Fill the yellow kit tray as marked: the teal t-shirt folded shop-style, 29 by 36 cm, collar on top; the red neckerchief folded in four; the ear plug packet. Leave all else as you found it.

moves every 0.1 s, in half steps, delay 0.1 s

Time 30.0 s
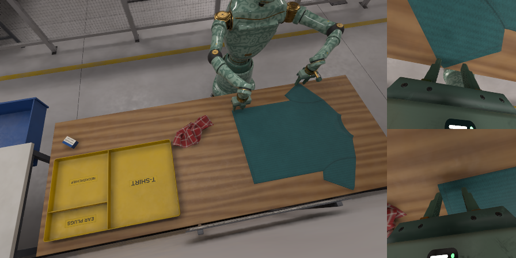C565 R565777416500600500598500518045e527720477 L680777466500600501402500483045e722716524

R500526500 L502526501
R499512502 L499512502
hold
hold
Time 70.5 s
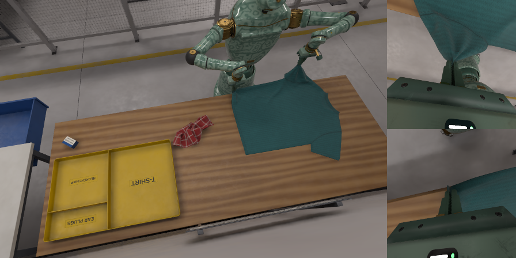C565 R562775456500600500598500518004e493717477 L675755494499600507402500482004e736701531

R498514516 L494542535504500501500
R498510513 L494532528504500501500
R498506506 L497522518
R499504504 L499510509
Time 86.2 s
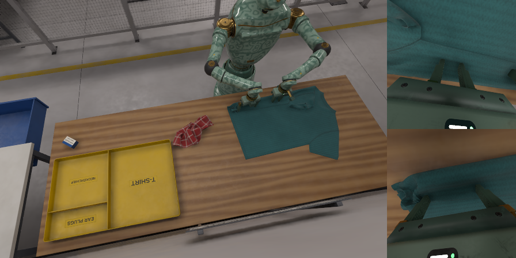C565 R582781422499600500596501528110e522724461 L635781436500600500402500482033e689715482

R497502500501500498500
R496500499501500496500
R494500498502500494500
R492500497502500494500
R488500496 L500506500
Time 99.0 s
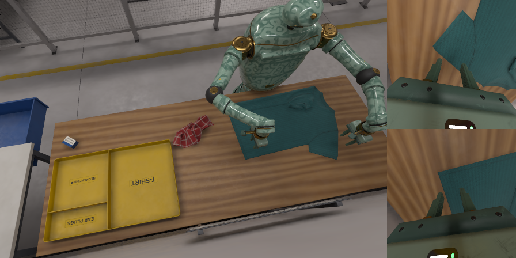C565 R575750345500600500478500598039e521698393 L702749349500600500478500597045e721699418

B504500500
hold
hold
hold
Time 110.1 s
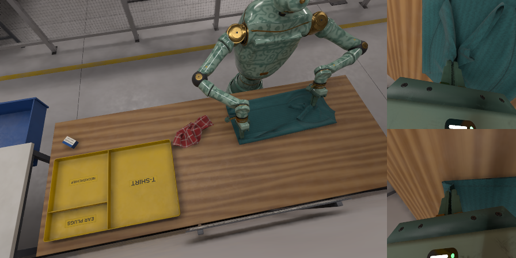C565 R566776367510588454481547586004e502717435 L687771420510588454481547586004e742714485

R498508506494500498500 L495530521494500498500
R499506504 L497520515
hold
R500500500 L500502503
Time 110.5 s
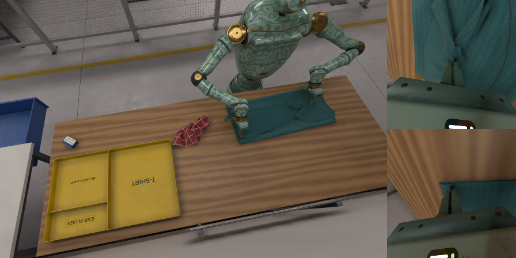C565 R566777368511587452481550585004e502718436 L686775423511587452481550585004e742717487

hold
L499500502498500499500
hold
hold
hold
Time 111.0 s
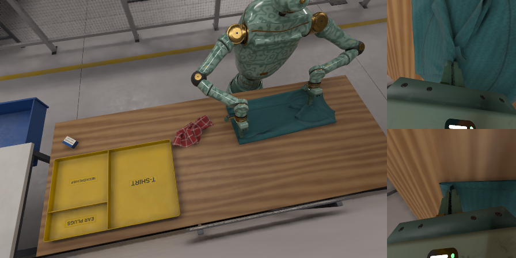C565 R566777368511587452481550585004e502718436 L686776424511587451481550584004e741717487

hold
L501500498
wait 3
R499500502 L499500504
R499500504 L499500509502500501500
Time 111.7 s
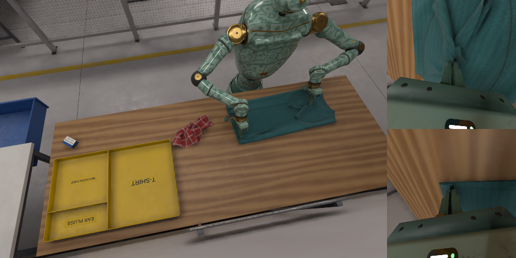C565 R566777368511587452481550585004e502718436 L686776423511587451481550584004e741717487

R498502506 L498502513
R497502508 L497502515503500500500
R497502508 L497502515503498500500
R497502508 L498502513504500501500
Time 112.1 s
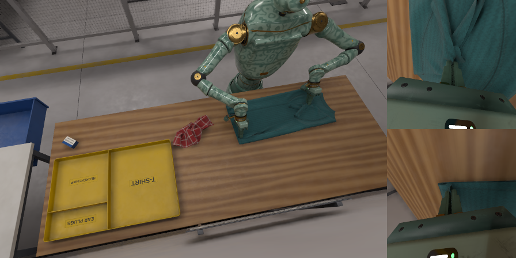C565 R565778369511587452481550585004e501718437 L685776426511587453481548585004e742717488

R498502506 L499502512
R498502506 L499500509
R499500504 L498500506
hold
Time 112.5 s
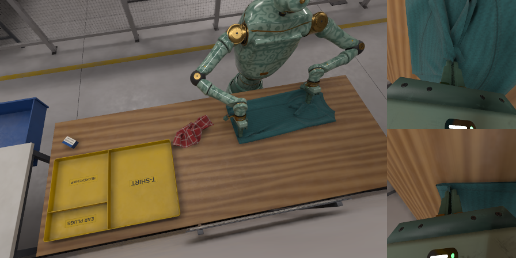C565 R565778371511587452481550585004e500718437 L685777428510588454481547586004e742717488

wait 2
R502498501502500501518 L499498502502500501518
R500498503508500503500 L499498504506500502500
R497498510516500505500 L499498509513500502500
R496500519524500505500 L495496516522500504500
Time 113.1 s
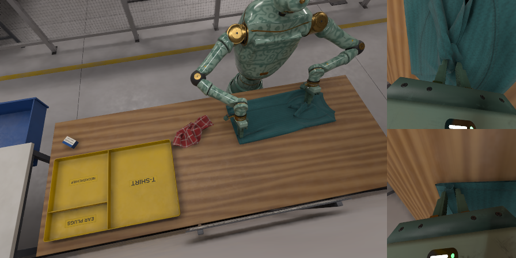C565 R565778371510589455480546587022e501717436 L685777429510590457480544588022e742716488

R494502525526500504500 L494496525525500506500
R492504531527500507500 L493498530527500507500
R492502534527500507500 L494496532528500506500
R492500534525500506500 L493490530526500504500
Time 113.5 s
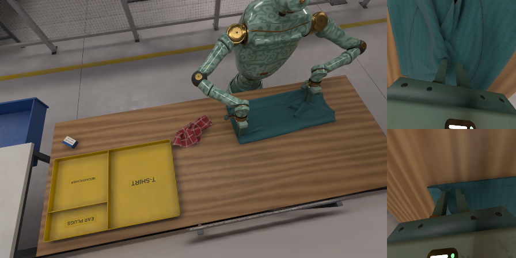C565 R564779377506596474479527594022e503715433 L684776434505597475479525594022e742714485

R492490534525500506500 L495476524525500506500
R494474532524500505500 L500460517524500505500
R502448528524500505500 L507442508521500505500
R511424523521500505500 L512428497518500503500
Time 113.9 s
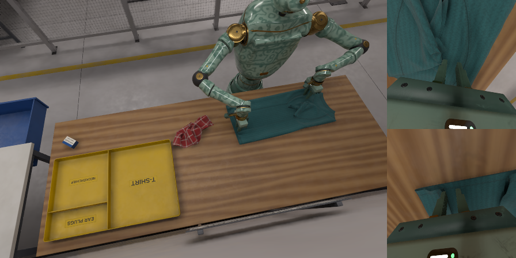C565 R562775384502600492478508597022e504711430 L683769439501600494478507597022e743708482

R521416523512500504500 L518426489510500503500
R528422523 L519432484
R526436522 L519446484
R520454517 L515462486
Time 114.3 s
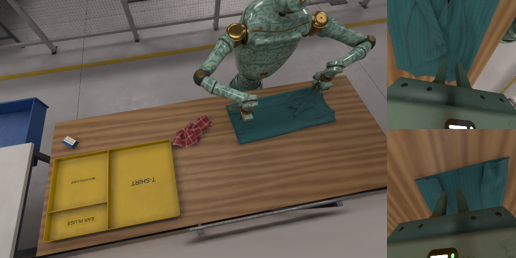C565 R567758389500600499478501598022e506703426 L687754436499600500478500597022e744700481

R511478508 L509480491
R503494502
hold
hold
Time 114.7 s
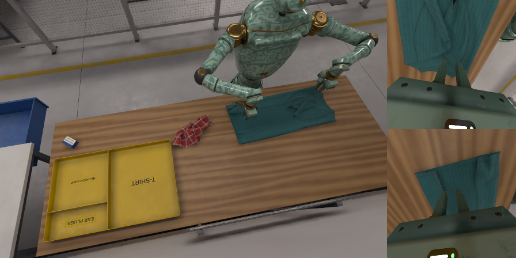C565 R569754390500600499478501598022e506701426 L689750434499600500478500597022e744699481

B500497500
B502486500
B504472501
B505460501
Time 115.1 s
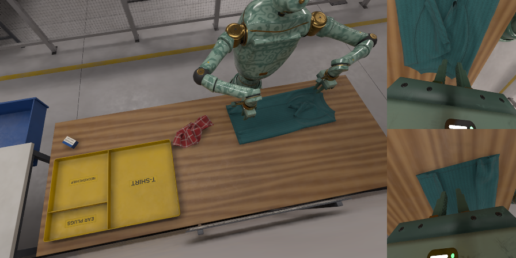C565 R564753389500600499478501598022e501701424 L684751433499600500478500597022e738699479

B506451501
B507446501
B507447501
B507452501
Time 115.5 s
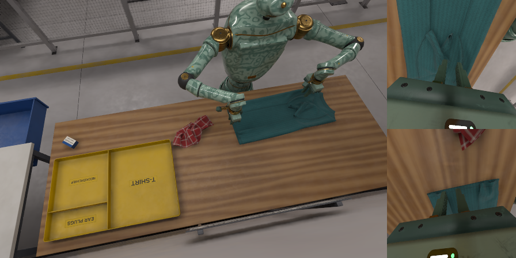C565 R542754381500600499478501597022e479701417 L661750426500600500477500597022e717699473

B506460501
B504472501
B501486500
hold
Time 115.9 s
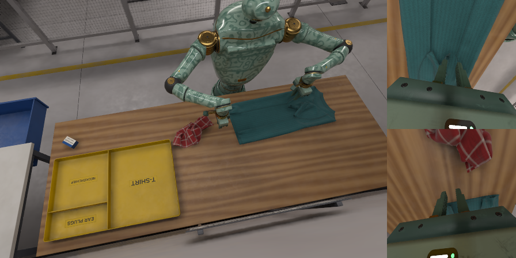C565 R529754377500600500478500597022e467701412 L648750422500600500477500597022e704699469

R505496504
hold
hold
hold
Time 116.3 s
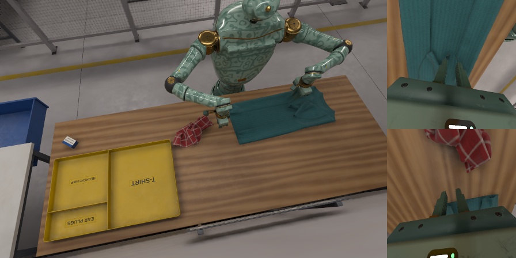C565 R530754377500600500478500597022e467701413 L649750422500600500477500597022e704699469

hold
R505498514500508500500 L486500482500490500503
R510500527500518500504 L468500462500480500504
R514502538500526500500 L453500446500474500500
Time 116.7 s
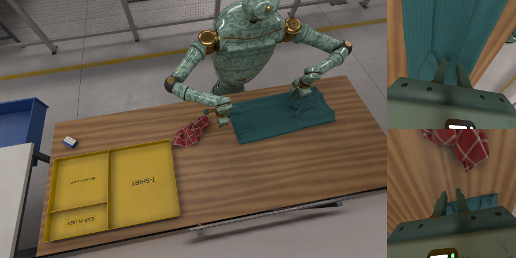C565 R531754380500600499484501599026e467700413 L646751418500600500470500595026e702699464

R518502543500530500503 L444500437500468500503
R520502544502532501500 L443502436500464500500
R521502545503532500500 L442502438500464500500
R520504544501532498500 L440504439500464500500
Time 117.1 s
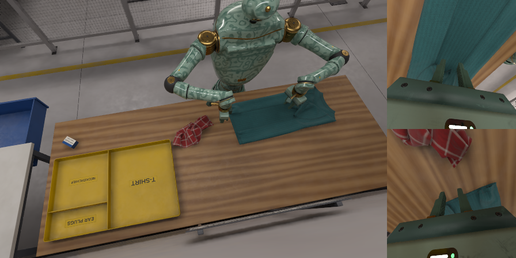C565 R536754390500600500508500600029e467699412 L634751404500600501447499585029e691699447

R518504543500532500505 L439504441497464500505
R521504540500532500500 L438506445497464500500
R522506538503532500500 L441506449499464502500
R520506537503532500500 L439508451500464500500
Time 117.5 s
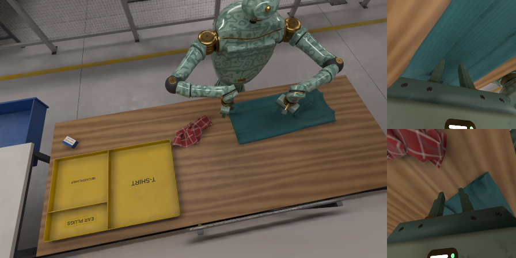C565 R540756398500600500532500595034e469698410 L620753392500600500426500567034e679698435

R518506536500534500505 L439508455500464500505
R518508533500534500500 L437508461499464502500e439504465
R519508531501532498500 L439508465497466500500e438506470
R520508530501532498500 L439510468497466500500
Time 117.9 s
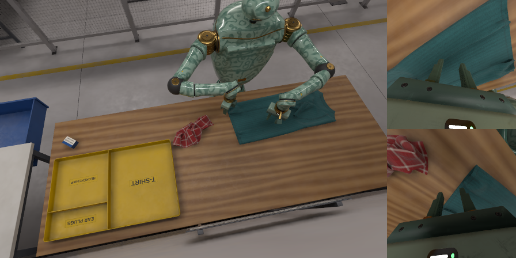C565 R545757406500600500555500583039e473698408 L607755382500600500411500545039e664698426

R519510529500534500503 L438514470499468502503
R518514526502536501500 L437516471499468502500
R521516525500536500500 L437520471500468500500
R520518524500536500500 L438522472500468500500
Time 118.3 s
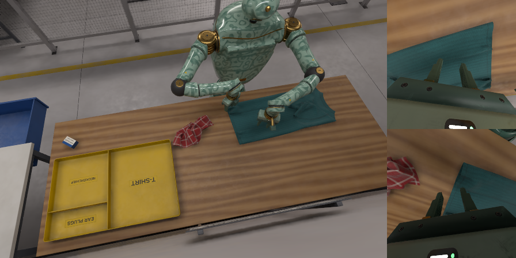C565 R549760411499600500576501565042e478698406 L593759376501600501402500521042e649699421

R520520524501534498504 L437524474499468502504
R520524524501534498500 L438528477499468502500
R519524521500536500500e520522493 L438532480499468502500
R519526519500536500500 L437532481497468500500
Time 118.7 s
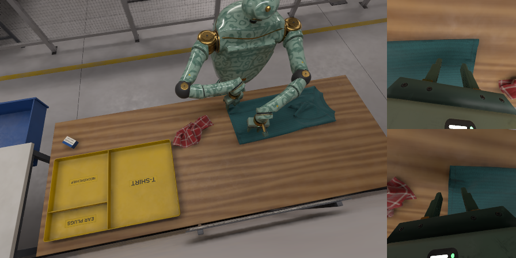C565 R553766416500600500590500543046e483702404 L579765370500600501400500497046e632702419

R517526517500534500500 L440532484498470499500
R514520515500526500500 L451526489500476500500
R510514510500518500503 L466518492499484502503
L484508495499492502500
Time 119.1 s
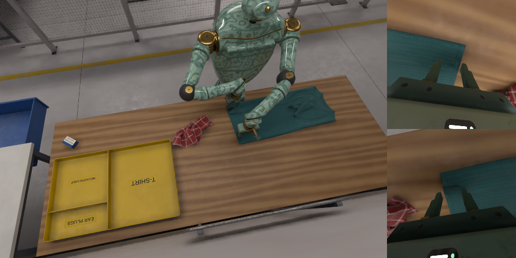C565 R556770419499600500597501523049e487705403 L569770367501600500402501479049e615704422

hold
L499500502
hold
hold
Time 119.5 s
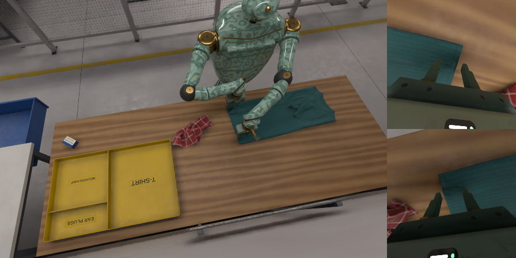C565 R557771419500600500597500523049e487705403 L568771367500600500402500478049e615704422

hold
R501510506 L506510499
R501522508 L510522497
R503530510 L511530495
R502530511 L511530495
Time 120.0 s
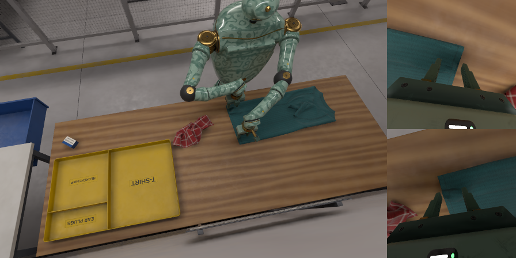C565 R557774420500600500597500523049e488708403 L570774367500600500402500478049e614707422

R500526507 L507526498
R500520503 L504518498
R500516503498502499497 L502514501
R499512502 L502512501
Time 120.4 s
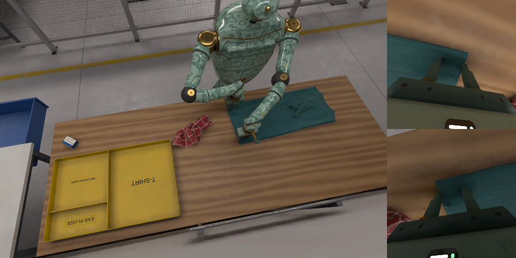C565 R557780422500600500597500522049e488712404 L571780366500600500402500478049e612709423

R500510500500500500500 L500510500498500499497
R500510500 L500508500498500499496
hold
L500506500500500500503
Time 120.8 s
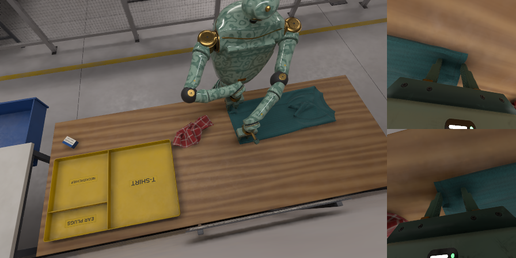C565 R557781422500600500598500522046e488712404 L571781366500600500402500478045e611709424

R500508500502500501503
hold
hold
R497508500500500500500
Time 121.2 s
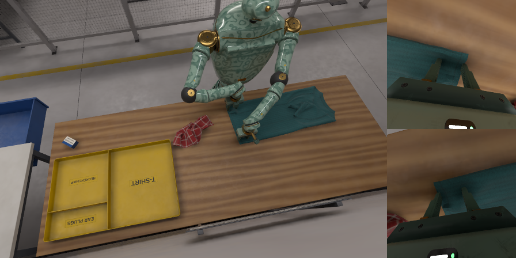C565 R557781422500600500598500522048e488712404 L571781366500600500402500478048e611709424

hold
hold
R502508501502500501493 L503506502502500501494
R504508501502500501490 L506506502502500501490
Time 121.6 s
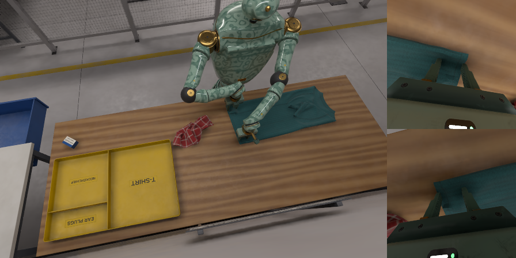C565 R557781422501600500598499522048e488713404 L571781366500600500402500478047e612710424

R504508501 L506506502
R504508501499500502493 L506506502500498500493
R506508502 L509506501
R506508502502500501495 L509506501500500500496
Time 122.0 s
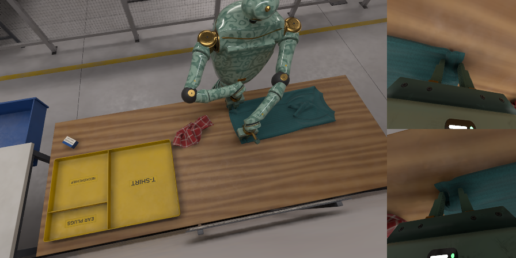C565 R558781422500600499598500522032e490713404 L572781367500600500403500478031e615710423

R506508502 L509506501
R506508502500500500495 L509506501501500498495
R506508502 L509506501
R503508502502500501495 L506506502500500500494
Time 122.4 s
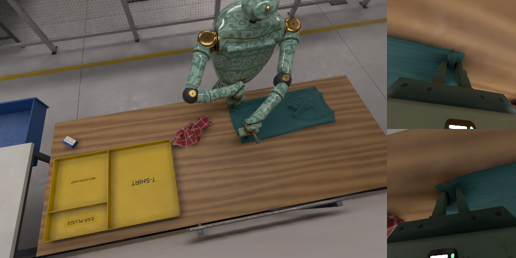C565 R560781422500600500598500522022e491713404 L573781367500600500402500478023e616710423

R506508502 L508506503
R506508502500500500494 L509506501500500500495
R506508502 L509506501
R506508502502500501496 L508506503501500498495
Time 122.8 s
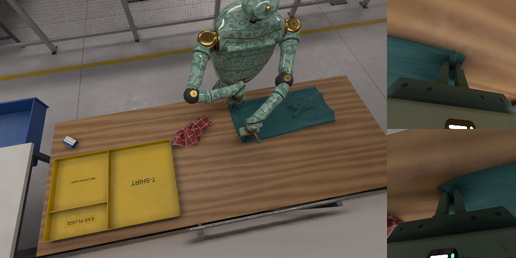C565 R561781422500600500598500522013e492713403 L574781367500600499402499478013e619710422

R506508502 L509506501
R506508502500500500495 L509506501500500500495
R506508502500500500495 L509506501500500500495
R506508502 L509506501
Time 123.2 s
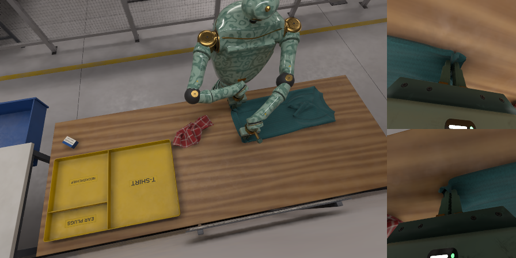C565 R562781423500600500598500522004e494713403 L575781367500600499402499478007e621710422

hold
R503508502
R502508501500500500490
R502508501
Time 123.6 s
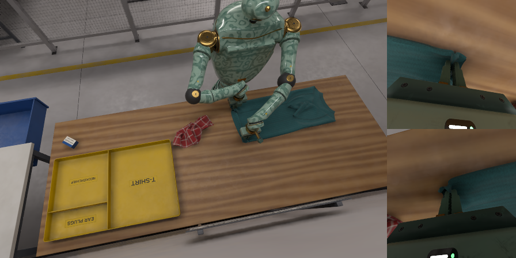C565 R562781423500600499598500522003e494713403 L576781367500600499402499478007e622710422

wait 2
R503498502 L506498502
R505488504502498501500 L509486501502500501500
R508476503500498503500 L509474501500500503500
R508464503499500504500 L508466503
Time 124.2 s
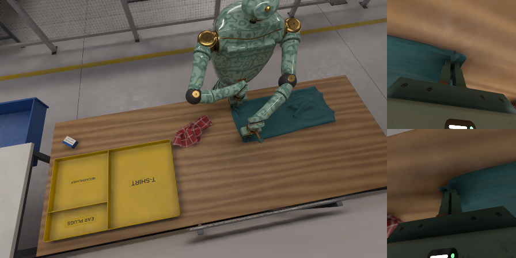C565 R563779423499600500597501522003e496711401 L577779367499600500402499478007e625709421

R508462503498500506500 L508462503499500504500
R508462503499500504500 L508462503
R509462504499500504500 L512464504499500504500
R509464504499500504500e524474490 L509464504499500504500e531476495
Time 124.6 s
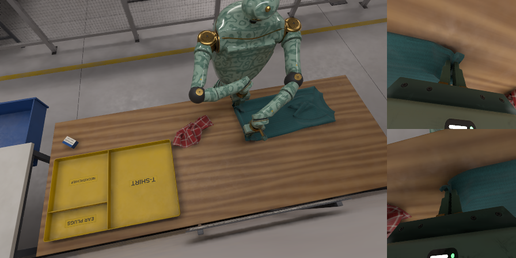C565 R565771423496600499597504522003e501703399 L579771368496600499402496478007e632705420

R509472504499500504500 L506470505499500504500
R506482502 L505480504
L503490502
R500498503
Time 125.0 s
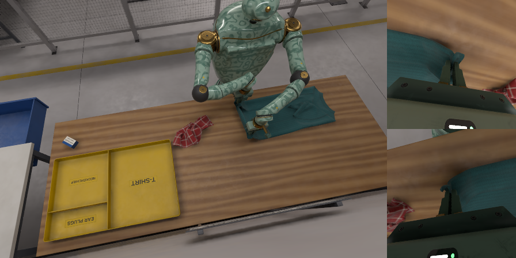C565 R567765424494600499597506522003e504700398 L580765368493600498403493478007e636702419

hold
R500500500499500502500
R500500500
hold
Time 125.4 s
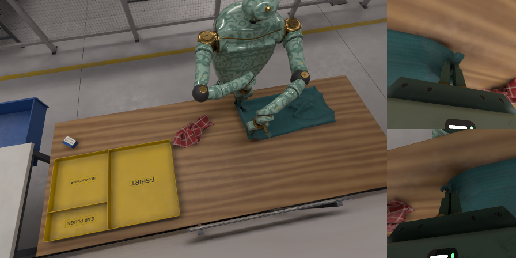C565 R567765424493600498597507522003e504699398 L580765368494600498403493478007e636702419

hold
R506482502 L506484502500500503500
R514464505500500503500 L515466503
R524452508501500506500 L522450507499500504500
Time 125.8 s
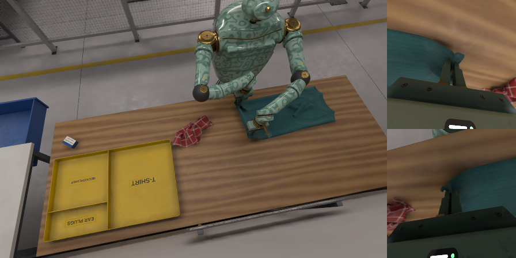C565 R567763424493600498597507522003e507696397 L581763368492600498403492478007e638700419

R529446508498500506500 L529444508499500504500
R531442508498500506500e547448500 L531442508499500504500
R533444509498500506500e548452503 L533444509499500504500
R536448509499500504500 L536446509498500506500
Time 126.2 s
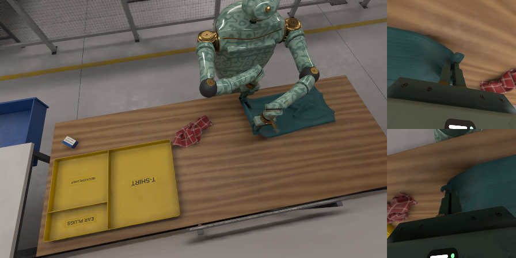C565 R574751426489599497597512522003e517684397 L588751370489599497403489478007e648694420

R537450510499500504500 L537448510498500506500
R540450509498500506500 L539450511499500504500
R542452511498500506500 L542452511499500504500
R546454511499500504500 L545454510501500506500
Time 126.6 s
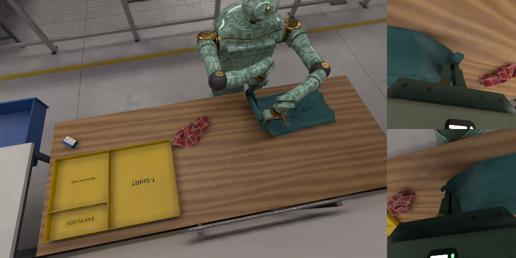C565 R583740427485599496596516522003e528673400 L596740372485599496404485478007e659689423

R548456513499500504500e550470519 L546456511501500506500
R551458512499500504500 L548458513499500504500
R551462512499500504500 L548460513499500504500
R542470511499500504500 L540470509
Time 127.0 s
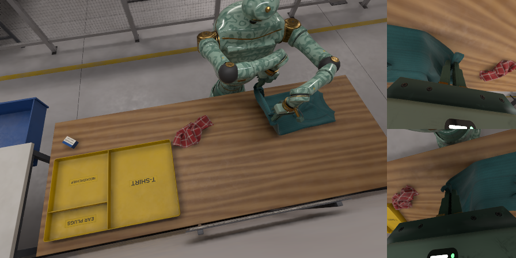C565 R594730430481598496596519522003e540666405 L606730374481598495404481478007e669685428

R527482507 L529480508
R512492504 L512490504
L502496501
L500500500499500502500
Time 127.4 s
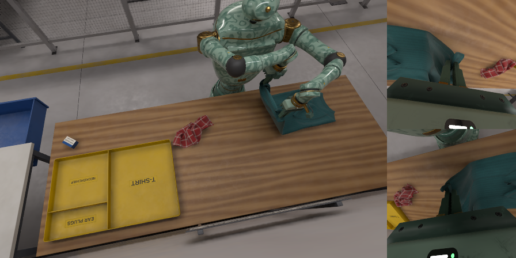C565 R599727431480598496595521522003e543664407 L612727376480598496405480478007e672683430

hold
hold
hold
B500504500
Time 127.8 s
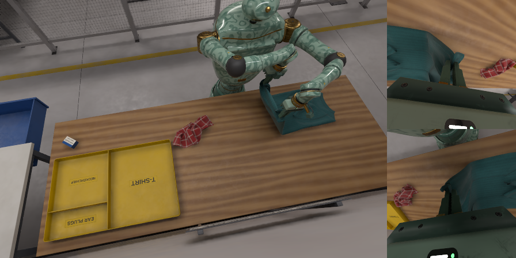C565 R599727431480598496595521522003e543664407 L612727375480598495405479478007e672684430

R500498500 B500511500
B499521499
B498530499
B498537499
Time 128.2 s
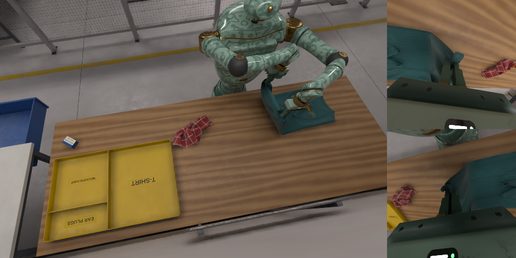C565 R605727432480598496595520522003e551664409 L617727377480598495405479478007e681684432

B498543499
B498548499
B498551499
B498552499
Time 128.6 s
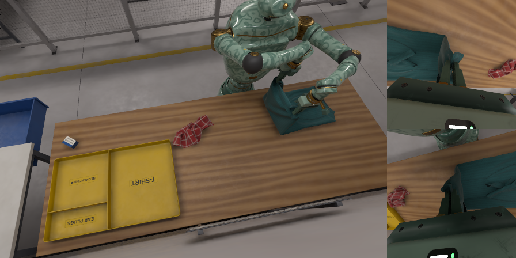C565 R624727436480598496595520522003e571664414 L637727381480598495405479479007e701684436

B498552499
B498550499
B498546499
B498540499
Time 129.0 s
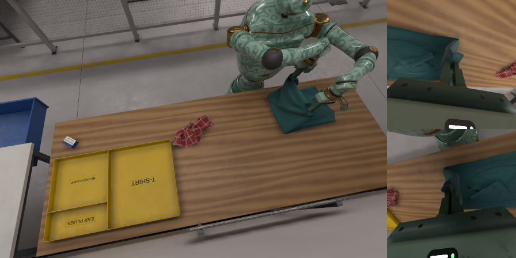C565 R646727441480598496596521521003e592664419 L659727386480598495405479479007e722684440

B498533499
B499525499
B500516500
hold
